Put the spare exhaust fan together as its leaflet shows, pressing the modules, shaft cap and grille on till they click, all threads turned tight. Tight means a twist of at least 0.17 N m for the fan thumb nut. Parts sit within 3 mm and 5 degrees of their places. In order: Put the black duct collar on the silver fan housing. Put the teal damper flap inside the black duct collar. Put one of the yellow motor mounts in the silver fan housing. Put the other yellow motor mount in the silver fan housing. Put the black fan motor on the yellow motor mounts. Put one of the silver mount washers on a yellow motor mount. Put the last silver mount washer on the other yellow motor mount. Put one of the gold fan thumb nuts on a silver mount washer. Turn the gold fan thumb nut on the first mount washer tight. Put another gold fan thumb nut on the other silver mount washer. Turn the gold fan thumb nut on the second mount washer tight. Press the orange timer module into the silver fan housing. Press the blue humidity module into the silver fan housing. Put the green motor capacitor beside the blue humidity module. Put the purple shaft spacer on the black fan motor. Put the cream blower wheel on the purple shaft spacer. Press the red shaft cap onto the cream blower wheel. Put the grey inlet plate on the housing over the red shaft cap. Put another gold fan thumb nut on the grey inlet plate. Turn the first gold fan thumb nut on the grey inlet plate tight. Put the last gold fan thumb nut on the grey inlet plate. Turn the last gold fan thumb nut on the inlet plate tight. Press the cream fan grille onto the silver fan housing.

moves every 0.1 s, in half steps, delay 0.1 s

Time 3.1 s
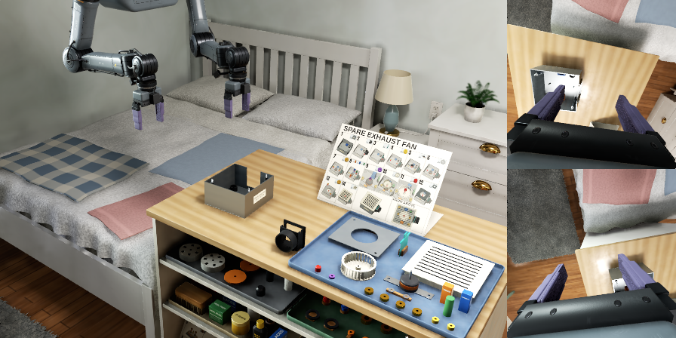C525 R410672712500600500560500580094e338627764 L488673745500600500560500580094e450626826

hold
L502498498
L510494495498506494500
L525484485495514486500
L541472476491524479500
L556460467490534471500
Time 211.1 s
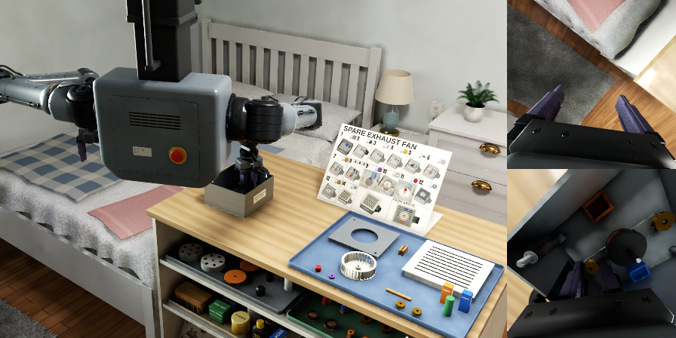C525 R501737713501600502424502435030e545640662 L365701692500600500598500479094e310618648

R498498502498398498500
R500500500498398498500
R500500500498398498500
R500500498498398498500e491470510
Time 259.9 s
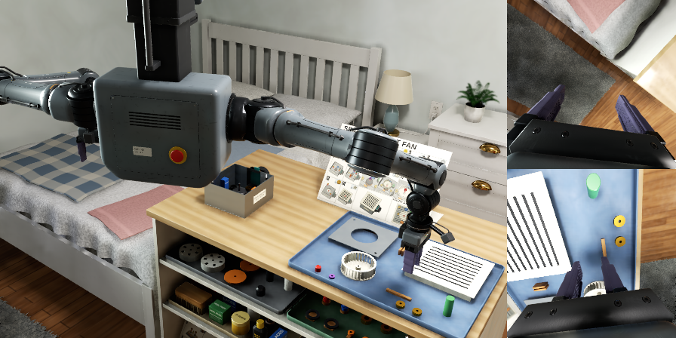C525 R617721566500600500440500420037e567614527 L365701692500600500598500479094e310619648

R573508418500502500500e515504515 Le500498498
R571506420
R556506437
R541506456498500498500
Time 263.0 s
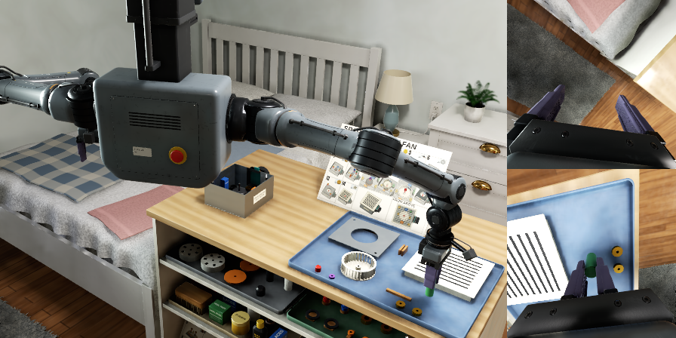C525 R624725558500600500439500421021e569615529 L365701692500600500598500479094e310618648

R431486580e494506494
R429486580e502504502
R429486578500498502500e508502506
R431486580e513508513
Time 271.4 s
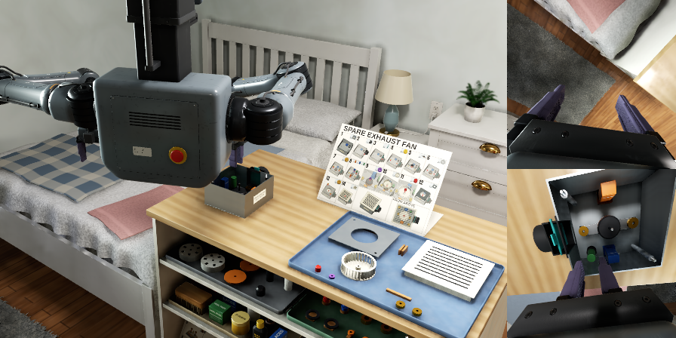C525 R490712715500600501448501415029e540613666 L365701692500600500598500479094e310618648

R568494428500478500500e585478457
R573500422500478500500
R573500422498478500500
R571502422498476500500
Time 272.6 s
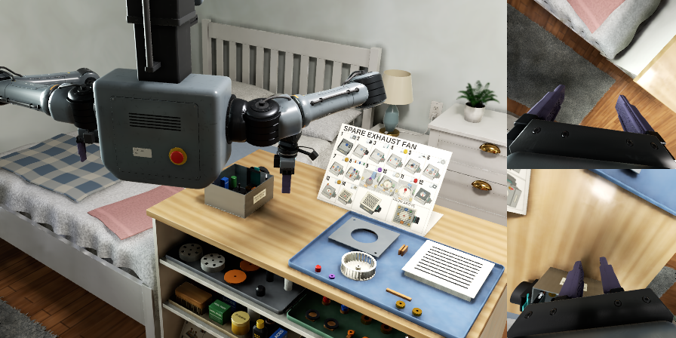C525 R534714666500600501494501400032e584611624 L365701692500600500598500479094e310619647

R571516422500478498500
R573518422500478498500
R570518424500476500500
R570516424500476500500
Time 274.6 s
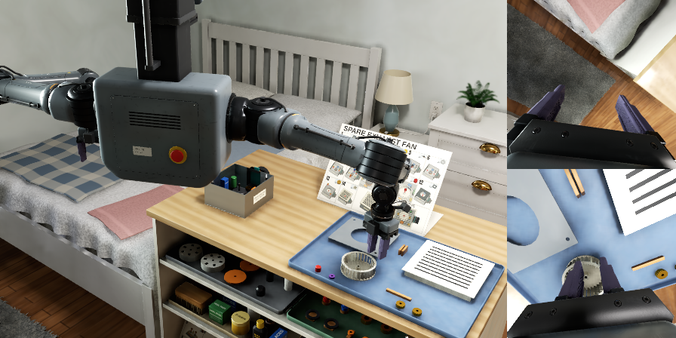C525 R597729596500600500561500421032e575624536 L365701692500600500598500479094e310618648

hold
R500500500 B497504500
B492514500
B484527499
B477538498
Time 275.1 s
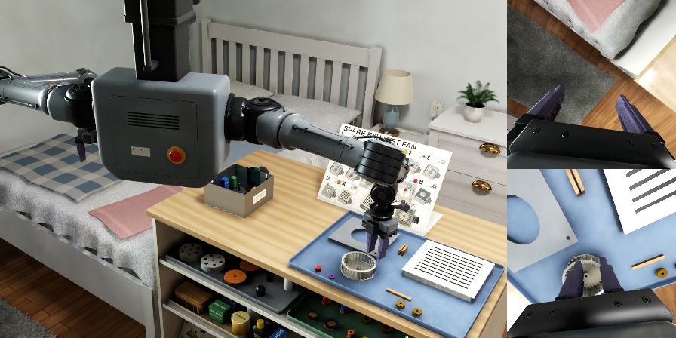C525 R595729595500600500561500421032e573624535 L363701691500600500598500479094e307618647

B473545498
B473546499
B475542499
B481533499
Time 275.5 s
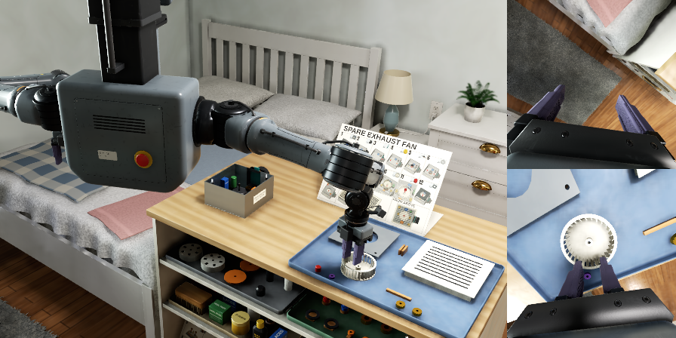C525 R574729587500600500560500420032e552624527 L342701684500600500598500478094e287618641

B488520499
hold
hold
hold
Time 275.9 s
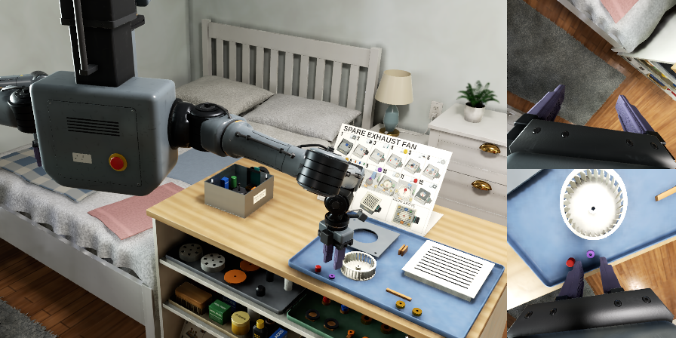C525 R562730583500600500560500420032e541624523 L331701681500600500598500478094e276618637

hold
hold
hold
hold
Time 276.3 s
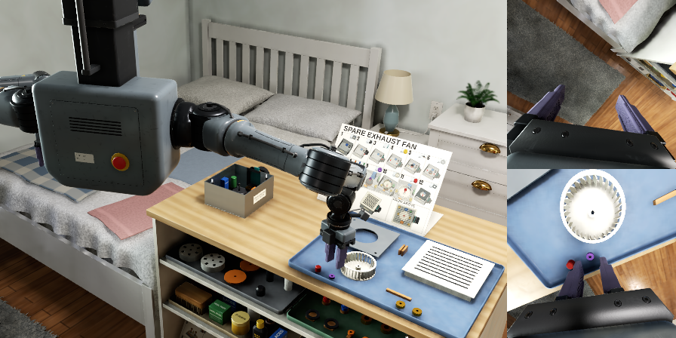C525 R564729583500600500560500420032e541624523 L332701681500600500598500478094e277618637

R496520502
R492538504
R494534502
R498524500
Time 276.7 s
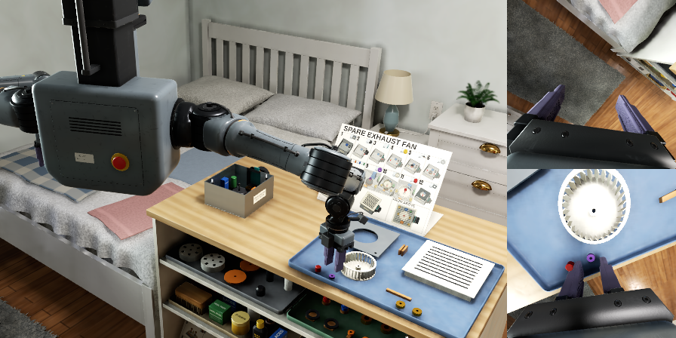C525 R563733584500600500560500420032e543624525 L332701681500600500598500478094e277618637

hold
R500504500
hold
hold
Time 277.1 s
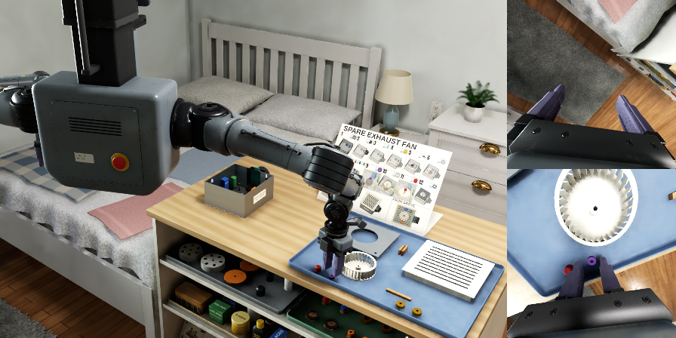C525 R562737584500600500560500420032e544625526 L332701681500600500598500478094e277618637

hold
hold
hold
R502500502
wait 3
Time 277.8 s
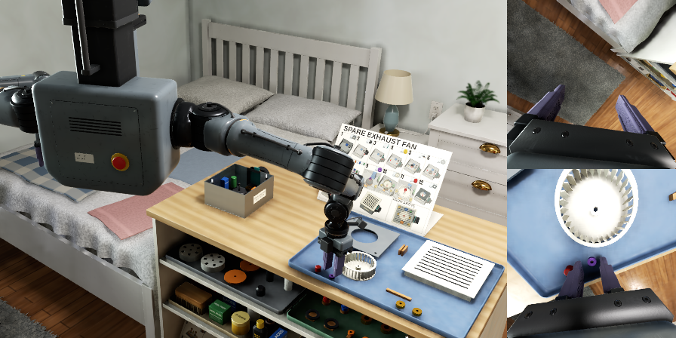C525 R563737584500600500560500420032e544625527 L332701681500600500598500478094e277618637

R500508500500498500500
R500516498e502508504
R500522498e504512508
R500522500
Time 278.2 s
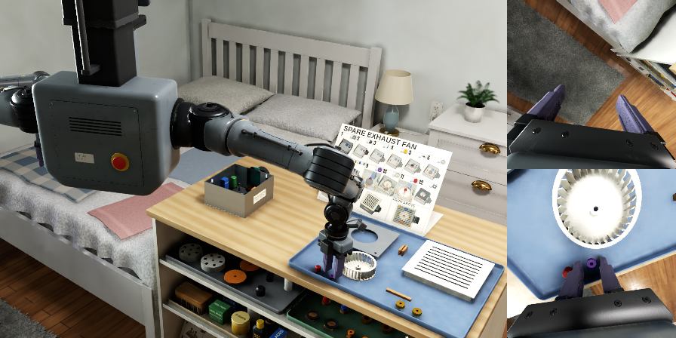C525 R563739584500600500561500421032e544625527 L332701681500600500598500478094e277618637

R500514500
hold
hold
R500500500500500500468
hold
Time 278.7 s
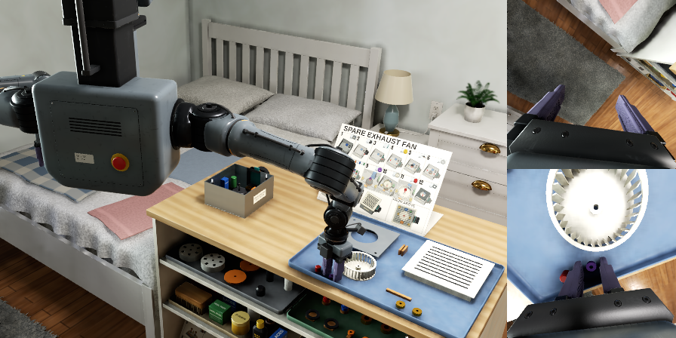C525 R563742584500600500561500421032e545626528 L332701681500600500598500478094e277618637

hold
hold
hold
hold
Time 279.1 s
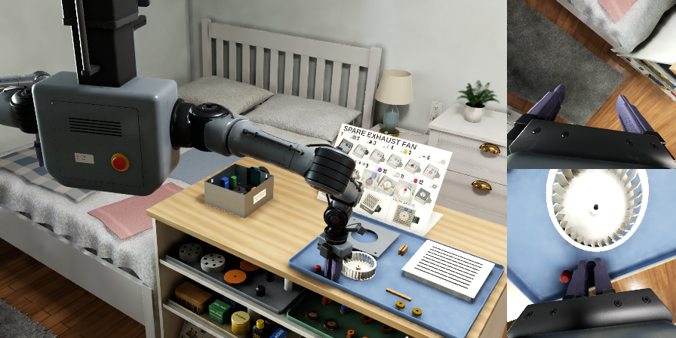C525 R563742584500600500561500421016e545626528 L332701681500600500598500478094e277618637

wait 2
R498476502
R496454508
R480452529500504500500
R465460558500508500500e515504525
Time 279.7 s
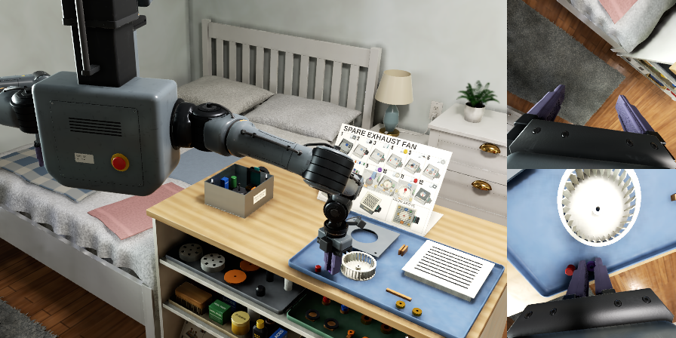C525 R562735585500600500560500420016e544625527 L332701681500600500598500478094e277618637

R454470578500508500500e527506546
R447476585500510500500e535506562
R445476585500510500500e538500576
R445476587500510502500e537498584
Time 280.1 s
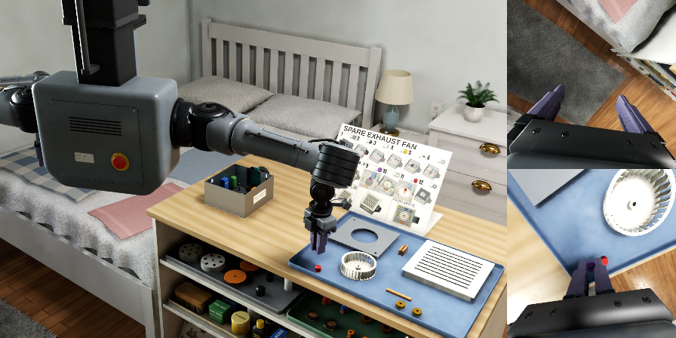C525 R551729602501600501555500416016e549626535 L332701681500600500598500478094e277618637

R445478587500510502500
R445476589500510500500
R445478585500510500500
R445476585500510502500
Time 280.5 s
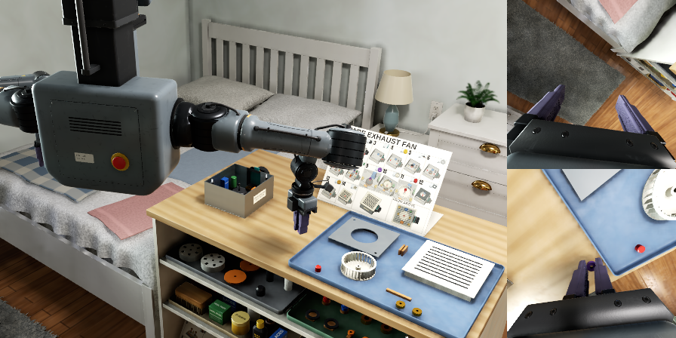C525 R540723622500600500548500412016e557624555 L332701681500600500598500478094e277618637

R445476587500510502500
R445476589500510500500
R445478587500510500500
R445478587500510500500
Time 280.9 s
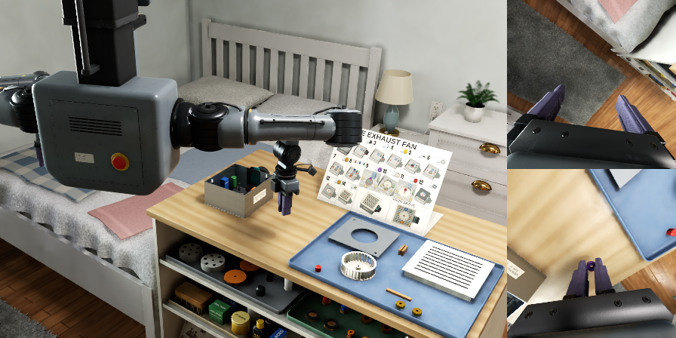C525 R528718641500600500541500409016e560620579 L332701681500600500598500478094e277618637

R445476585502510500500e478478603 Le500500498
R447476585502510500500e473476597
R447476587500510500500
R445478587500510502500
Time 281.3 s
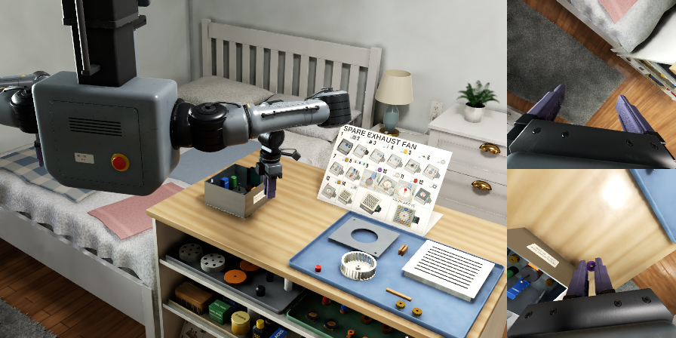C525 R516713660500600500534500406016e555616602 L332701681500600500598500478094e277618637

R445482587500510502500
R445490587500510500500
R443494589502510500500
R445498587502510500500
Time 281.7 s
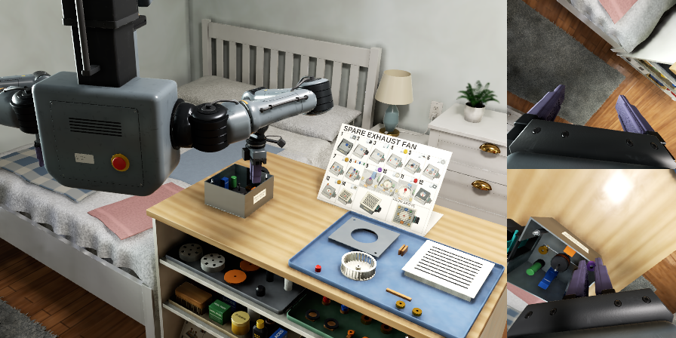C525 R503710682500600500526500403016e542614627 L332701681500600500598500478094e277618637

R449504581500508500500e436500572
R454514574500508500500
R465530556502506500500
R478546533502504500500
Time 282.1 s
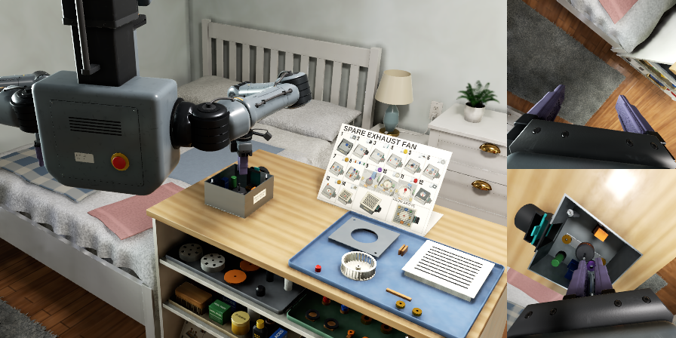C525 R493713698500600500520500402016e529616641 L332701682500600500598500478094e277618637

R493548514
R500542504
R502524500
hold
